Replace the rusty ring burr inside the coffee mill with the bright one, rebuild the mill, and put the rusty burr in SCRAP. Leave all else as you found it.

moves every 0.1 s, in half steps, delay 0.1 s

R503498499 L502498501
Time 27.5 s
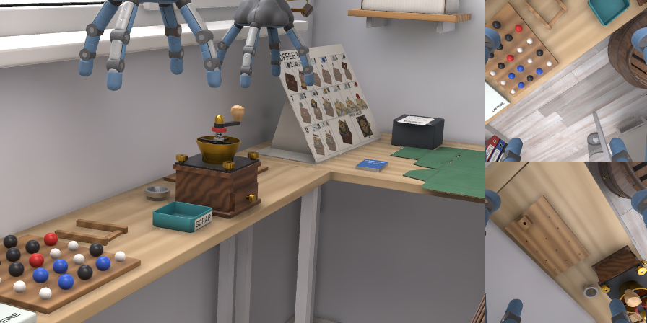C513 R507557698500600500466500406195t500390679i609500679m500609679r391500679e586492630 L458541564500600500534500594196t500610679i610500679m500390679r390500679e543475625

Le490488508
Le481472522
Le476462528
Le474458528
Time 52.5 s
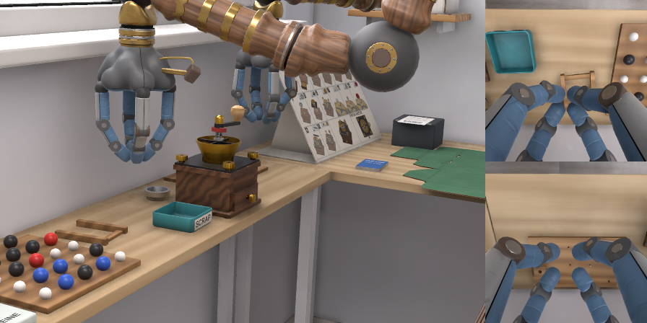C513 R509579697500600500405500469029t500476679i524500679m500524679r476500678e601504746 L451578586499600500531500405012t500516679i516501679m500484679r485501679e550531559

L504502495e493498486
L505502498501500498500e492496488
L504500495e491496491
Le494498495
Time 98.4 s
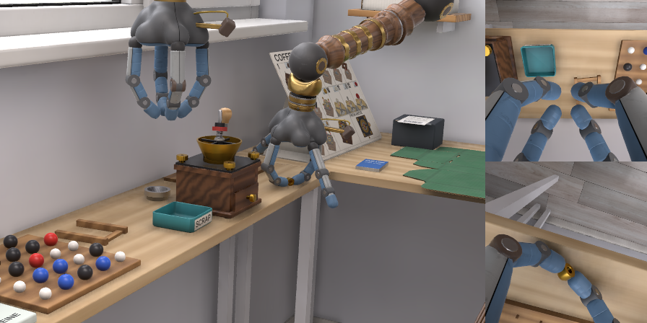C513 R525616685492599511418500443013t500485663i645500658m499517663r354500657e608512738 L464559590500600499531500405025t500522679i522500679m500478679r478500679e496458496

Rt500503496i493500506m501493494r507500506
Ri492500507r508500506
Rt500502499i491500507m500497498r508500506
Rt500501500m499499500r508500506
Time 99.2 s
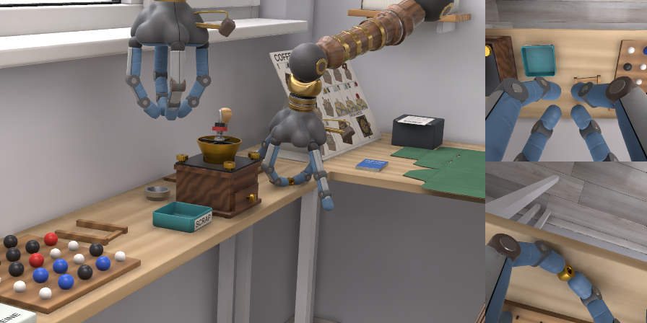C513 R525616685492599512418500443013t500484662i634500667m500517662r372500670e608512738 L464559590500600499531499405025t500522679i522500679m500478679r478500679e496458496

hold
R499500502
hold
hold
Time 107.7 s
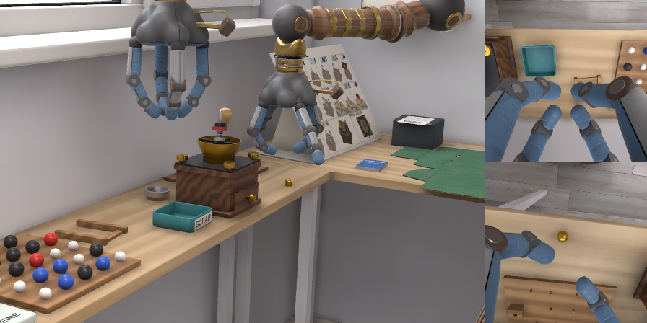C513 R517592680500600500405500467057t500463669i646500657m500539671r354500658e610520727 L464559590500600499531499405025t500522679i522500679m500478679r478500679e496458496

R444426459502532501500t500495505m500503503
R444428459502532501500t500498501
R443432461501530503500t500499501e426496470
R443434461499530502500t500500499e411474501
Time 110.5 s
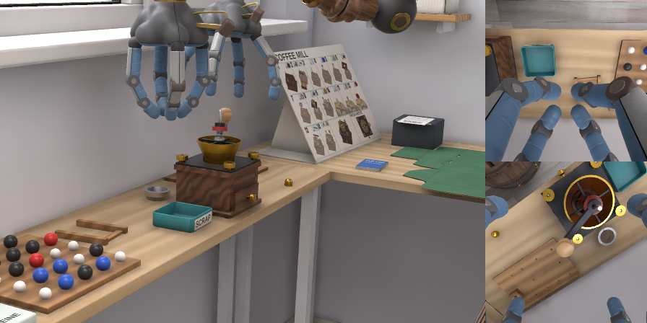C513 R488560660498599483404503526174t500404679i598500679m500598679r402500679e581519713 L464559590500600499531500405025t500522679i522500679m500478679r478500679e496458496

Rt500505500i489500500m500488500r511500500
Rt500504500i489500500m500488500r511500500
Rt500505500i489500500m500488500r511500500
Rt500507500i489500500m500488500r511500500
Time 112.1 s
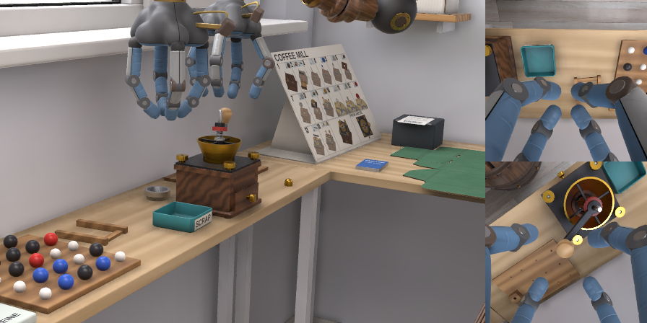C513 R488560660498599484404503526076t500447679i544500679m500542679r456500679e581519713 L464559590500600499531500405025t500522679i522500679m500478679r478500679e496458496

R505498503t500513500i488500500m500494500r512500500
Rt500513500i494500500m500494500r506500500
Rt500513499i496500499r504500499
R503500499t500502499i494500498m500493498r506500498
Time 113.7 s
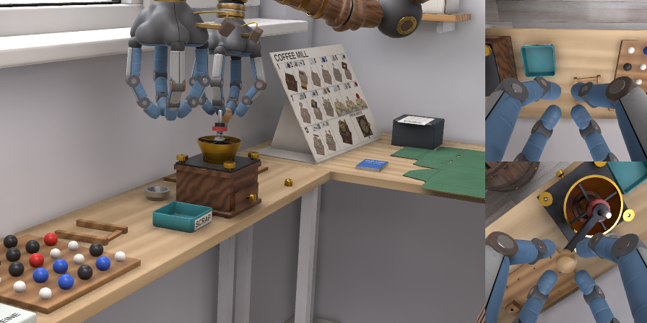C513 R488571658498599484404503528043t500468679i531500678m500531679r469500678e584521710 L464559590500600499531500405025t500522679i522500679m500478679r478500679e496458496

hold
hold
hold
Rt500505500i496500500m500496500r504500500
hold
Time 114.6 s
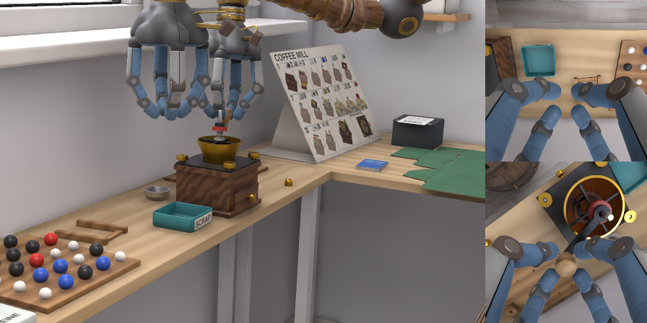C513 R488571658498599484404502528030t500476679i525500679m500525679r475500679e585521710 L464559590500600499531500405025t500522679i522500679m500478679r478500679e496458496

Rt500505500i495500500m500495500r505500500
Rt500505500i495500500m500495500r502500500
Rt500500499i495500500m500500499r500500499
Rt500505497i494500497m500492496r508500496
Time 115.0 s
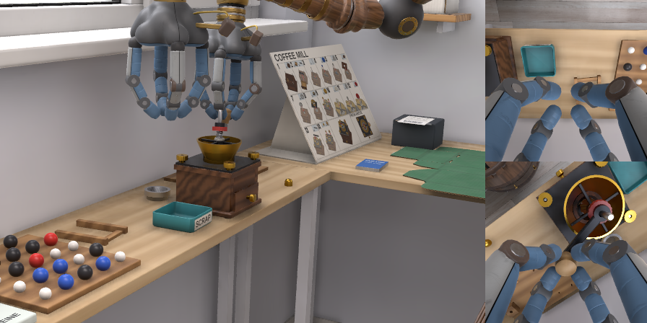C513 R488571658498599484404502528026t500478680i521500680m500523680r476500679e585521710 L464559590500600499531500405025t500522679i522500679m500478679r478500679e496458496

Rt500513492i484500490m500481489r519500490
Rt500516492i480500487m500477488r523500488
Rm500479488
Ri481500489r520500489
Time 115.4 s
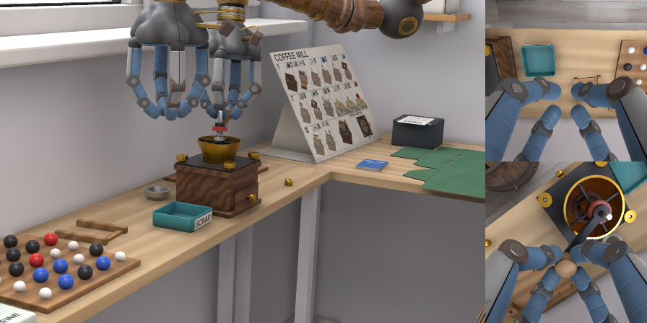C513 R488571658498599484404502528022t500480679i520500678m500521678r479500678e585521710 L464559590500600499531500405025t500522679i522500679m500478679r478500679e496458496

hold
hold
R502488496512500499500
R501476494524500496500
R501470494523500498500t500515492i480500488m500478488r521500488
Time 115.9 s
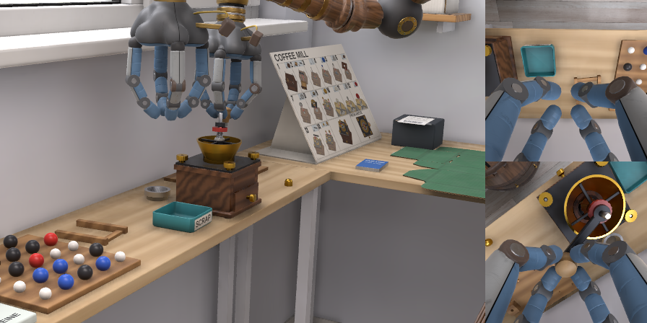C513 R488569658499600493404501528022t500480679i520500678m500521678r478500678e580519710 L464559590500600499531499405025t500522679i522500679m500478679r478500679e496458496

R502468496514500498500t500514493i481500489m499479489r520500490
R504468500t500516491i478500487m499477487r523499487
R504466502502500501500t500518490i475500485m499474485r525499486e482486509
R504468502t500520488i473500482m499471482r528499482
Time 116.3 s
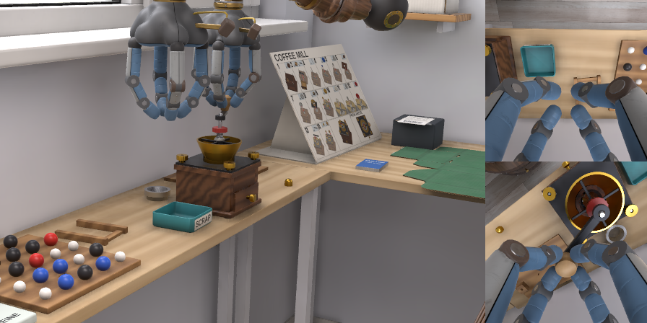C513 R488562658500600500404500528021t500480679i520500678m500521678r479500678e575516711 L464559590500600499531500405025t500522679i522500679m500478679r478500679e496458496

R504470502r528500483
R502480501
Ri473500483
hold
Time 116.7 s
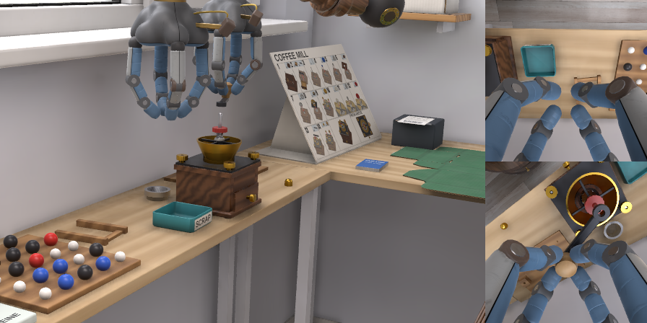C513 R488558658500600500404500528021t500480678i520500678m500521678r479500678e574515712 L464559590500600499531500405025t500522679i522500679m500478679r478500679e496458496

hold
R507518528498506499500
R511538558498514499500
R512550574499516502500e547518513
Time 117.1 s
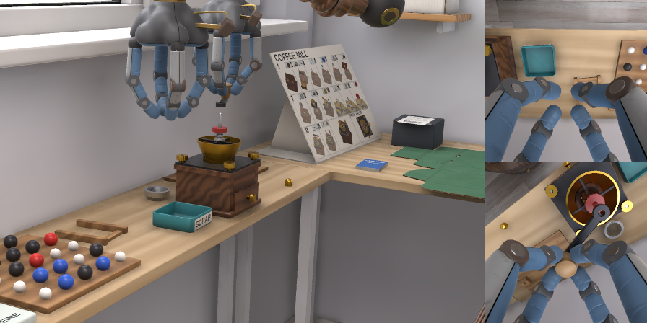C513 R489561662500600499405500531021t500480678i520500678m500521678r479500678e578517712 L464559590500600500531500405025t500522679i522500679m500478679r478500679e496458496

R514554579500514500500e546516515
R515558582500514500500e543514511
R514558579502514501500e541512508
R512558578502512501500e537510506
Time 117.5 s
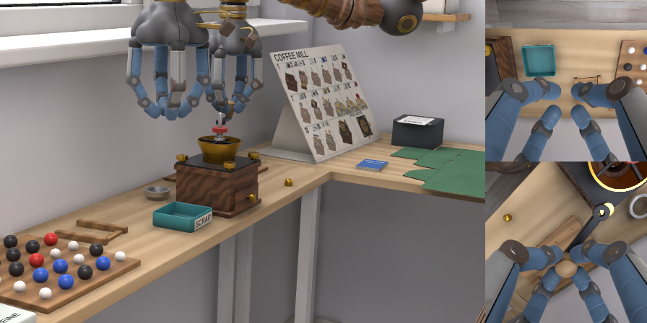C513 R491574679500600499409500542021t500480678i520500678m500521678r479500678e589521715 L464559590500600499531500405025t500522679i522500679m500478679r478500679e496458496

R513558577500512500500e531508505
R512560578500514500500e528506506
R513562577502514501500e522504504
R512562569502512501500e517504501
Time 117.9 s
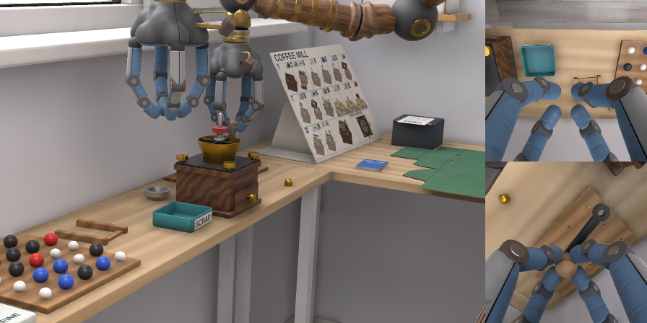C513 R493590699500600499415501552021t500480678i520500678m500521678r479500678e596523716 L464559590500600499531500405025t500522679i522500679m500478679r478500679e496458496

R510560560500512500500e511502501
R508552539500510500500e504500500
R505542518501506503500e499500497
R504536506
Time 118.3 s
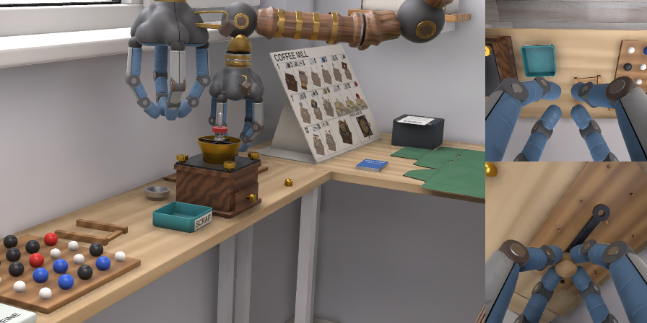C513 R494601708500600499418501558021t500480678i520500678m500521678r479500678e599523715 L464559590500600499531500405025t500522679i522500679m500478679r478500679e496458496

R504532502
R503518499
Rm498472483r527499484
R503502499500500500500
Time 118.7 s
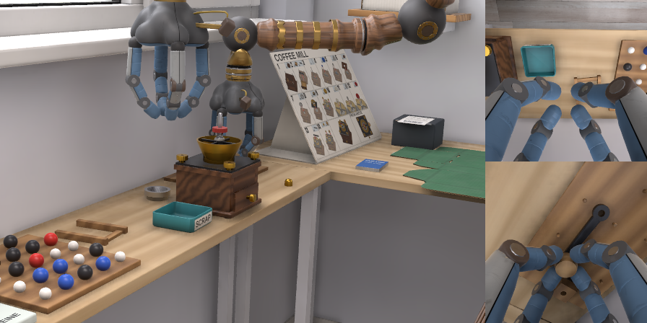C513 R494606708499600499419500558021t500481678i520500678m500521678r479500678e599524714 L464559590500600499531500405025t500522679i522500679m500478679r478500679e496458496

hold
Rt500515492i479500488m498478488r521499489
Rt500505498i493500497m499492497r507500497
Rt500499500i501500500m500501500r499500500
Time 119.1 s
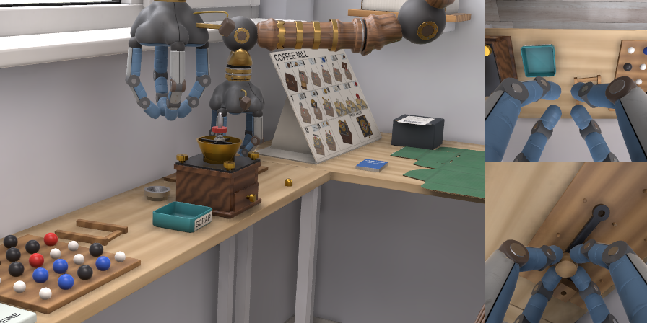C513 R494606708500600500419500559022t500480679i520500678m500521679r479500678e598524714 L464559590500600499531500405025t500522679i522500679m500478679r478500679e496458496

Rt500499500i501500500m500501500r499500500
Rt500498499i501500499m500502499r498500499
R502500501t500498499i502500499m500502499r498500499
Rt500494500i506500500m500505500r494500500
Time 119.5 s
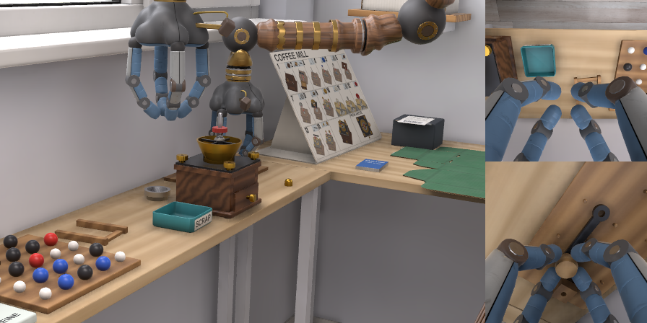C513 R494607708500600499419500559026t500478678i522500678m500524678r477500678e598524714 L464559590500600499531499405025t500522679i522500679m500478679r478500679e496458496

Rt500491500i510500500m500508500r491500500
Rt500492501i508500501r493500501
hold
Rm500502501
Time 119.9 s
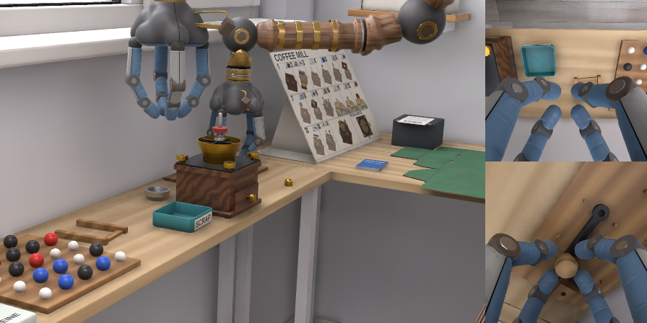C513 R494607708500600499419500558043t500469679i531500679m500531678r469500678e598524714 L464559590500600499531500405025t500522679i522500679m500478679r478500679e496458496

hold
hold
R502480501
R502462501
R504456502
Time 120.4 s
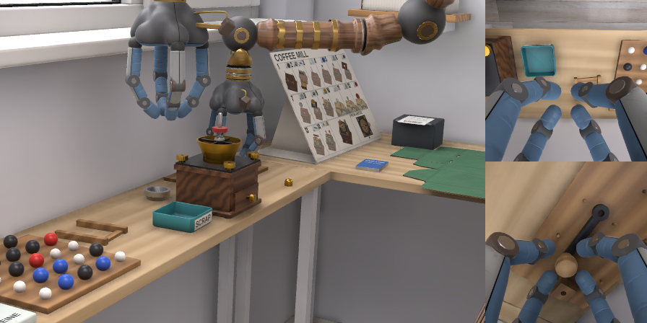C513 R494602708500600499419500558044t500469679i531500679m500532679r469500679e599524714 L464559590500600499531499405025t500522679i522500679m500478679r478500679e496458496

R503454497500498500500t500503500i497500500m500496500r502500500
R500450476500486500500t500506500i495500500m500494500r504500500e488490516
R496446452500472500500r505500500e478486519
R494446433500468500500t500506500i495500500m500494500r505500500e470488513
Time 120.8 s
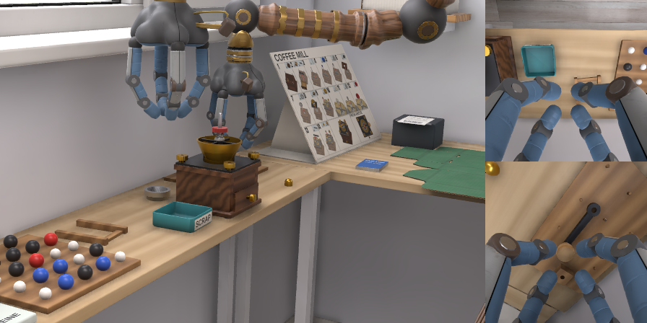C513 R494591702499600500413499549034t500473679i528500679m500527679r472500679e598523717 L464559590500600499531499405025t500522679i522500679m500478679r478500679e496458496

R491448423500470500500i495500500r505500500e464488507
R492452417499470497500t500502499i497500499m500496498r502500499
R492454417498472499500t500508496i488500495m500487494r511500495
R490456416500472500500t500501500i499500500m500499500r502500500
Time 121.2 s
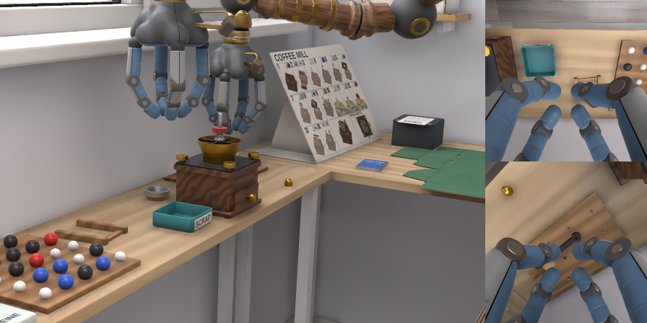C513 R491580684500600500404500528023t500478678i522500678m500521677r477500678e591520717 L464559590500600499531499405025t500522679i522500679m500478679r478500679e496458496

R491456414500472500500t500499501e448480498
R490456416498472499500e446478497
R492458417497472501500e444480492
R492458417499472502500e443478489
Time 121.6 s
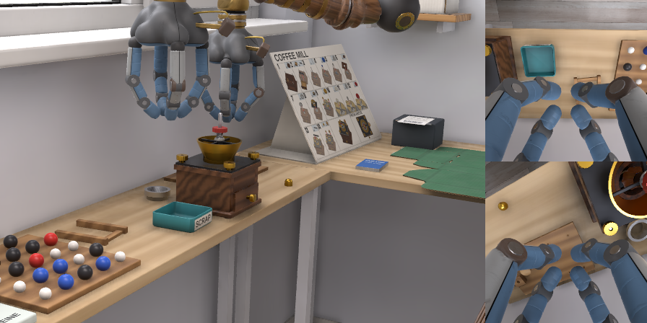C513 R489571665500600500400500506025t500477679i522500679m500522679r478500678e579516716 L464559590500600499531499405025t500522679i522500679m500478679r478500679e496458496

R493458415500472500500e439474485
R490458416498470499500e436472481
R491462419497468501500e439472479
R494468431497468501500e447474482
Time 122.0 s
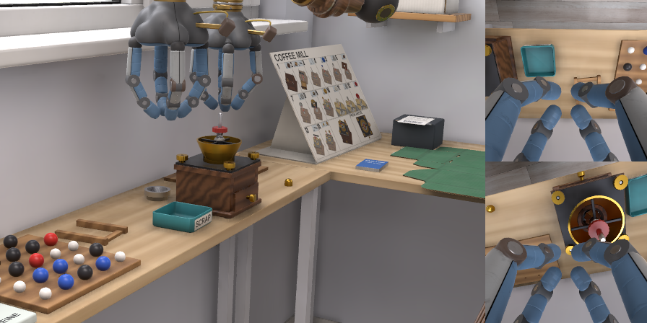C513 R487562646500600500402500482025t500477679i523500679m500522679r478500679e566511711 L464559590500600499531499405025t500522679i522500679m500478679r478500679e496458496

R496474447498472499500
R499486473500484500500
R503494495499494502500
hold
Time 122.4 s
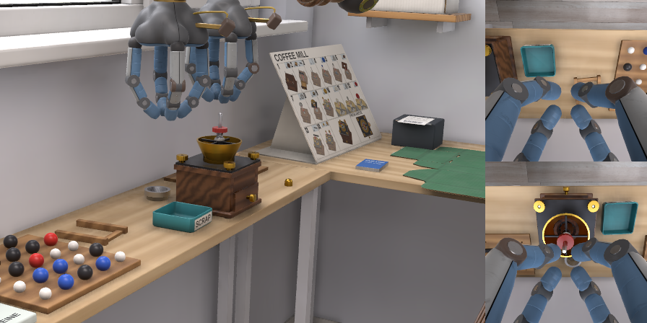C513 R486559638500600500405500469025t500477679i523500679m500522679r478500679e560508709 L464559590500600499531500405025t500522679i522500679m500478679r478500679e496458496

hold
R503520503t500503500i498500500m500497500r502500500
R505540504t500503499i496500499m500496498r503500499
R505542504t500509496i487500494m500487493r512500494
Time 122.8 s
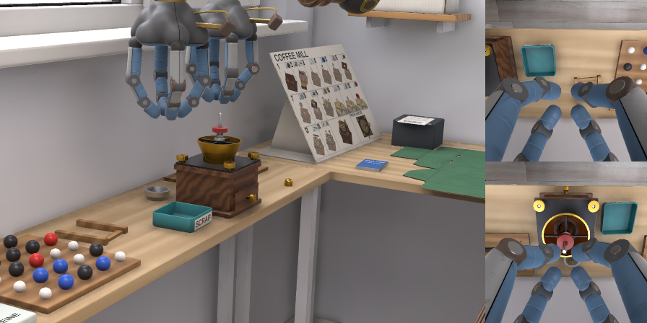C513 R486563639500600500405500469022t500479679i521500679m500521679r479500678e562509709 L464559590500600499531500405025t500522679i522500679m500478679r478500679e496458496

R503532503t500501499i498500499m500498499r501500499
R502516501t500507497i491500495m500490495r509500495
Rt500497503i505500504m500505504r495500504
Rt500502499i497500499m500498499r503500499
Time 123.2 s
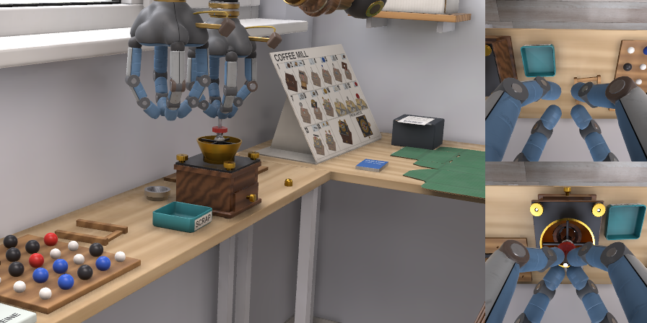C513 R486568639500600500405500469009t500484676i514500675m500513675r485500675e564510708 L464559590500600499531500405025t500522679i522500679m500478679r478500679e496458496

R504498502t500508496i488500494m500489494r512500494
Rt500501501i501500502m500502502r499500502
Rt500500503i502500504m500502504r498500504
Rt500495503i506500503m500507504r494500503
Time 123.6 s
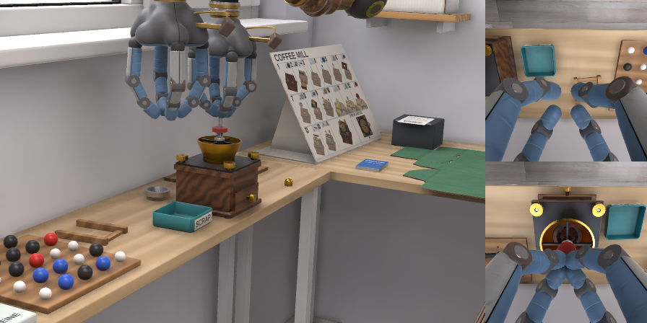C513 R486567639500600500405500469008t500486678i514500677m500513677r486500677e564510708 L464559590500600499531500405025t500522679i522500679m500478679r478500679e496458496

Rt500502499i497500499m500497499r503500499
Rt500504498i494500497m500495497r505500497
Rt500504500i497500501m500497501r502500501
Rt500502502r501500502
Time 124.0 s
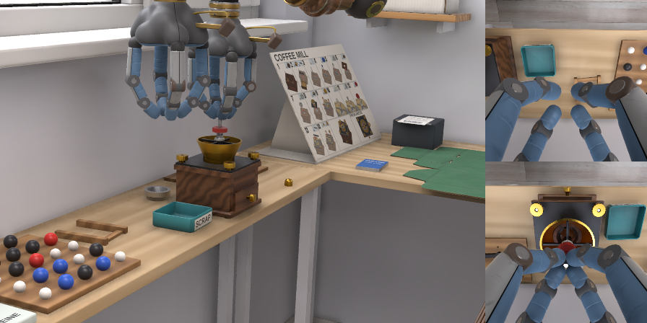C513 R486568639500600500405500469006t500487677i512500677m500513677r487500677e564511708 L464559590500600499531500405025t500522679i522500679m500478679r478500679e496458496

Rt500499500i501500500m500501500r499500500
Rt500501498i497500497m500497497r503500497
hold
Rt500504499i494500498m500495498r505500498
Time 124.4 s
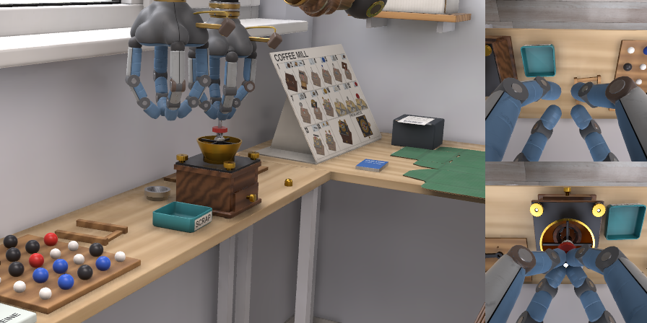C513 R486568639500600500405500469005t500488678i511500677m500512677r487500677e564511708 L464559590500600499531500405025t500522679i522500679m500478679r478500679e496458496

hold
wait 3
R503498499
R501498498
R501500498
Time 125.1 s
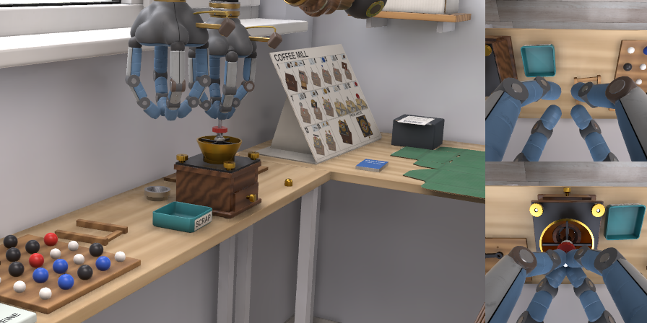C513 R486567639500600500405500469004t500488678i511500678m500512678r488500677e563510708 L464559590500600499531500405025t500522679i522500679m500478679r478500679e496458496

R501504498
R503508499
R504510502
R504514502
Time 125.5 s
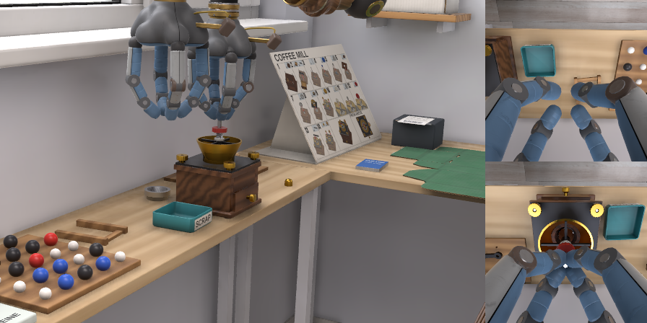C513 R486569638500600500405500469004t500488678i511500678m500512677r488500677e563510708 L464559590500600499531500405025t500522679i522500679m500478679r478500679e496458496

R502516501
R503516499
R504514500
hold
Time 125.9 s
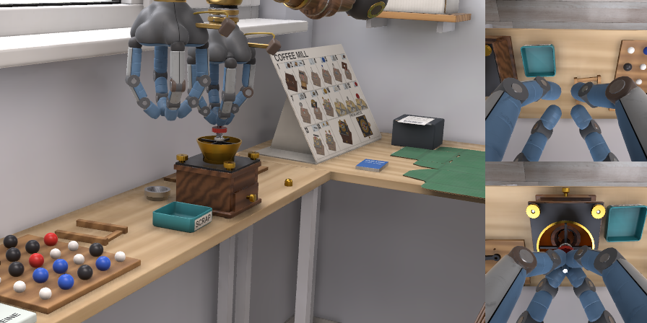C513 R486571638500600500405500469004t500488678i511500678m500512677r487500677e564511707 L464559590500600499531500405025t500522679i522500679m500478679r478500679e496458496

hold
R502504501
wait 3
R503504499
R503506497
hold
